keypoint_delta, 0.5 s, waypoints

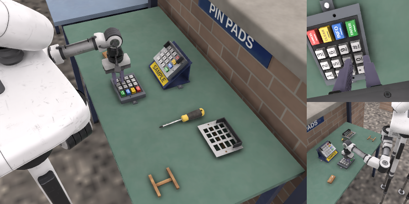R -149 857 927, 1 100 0, -91 1 -40, 21. Base. Camera 913, 1 73 68, 100 -1 0

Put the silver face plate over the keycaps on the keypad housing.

R681489400498500498497500500 B500500500
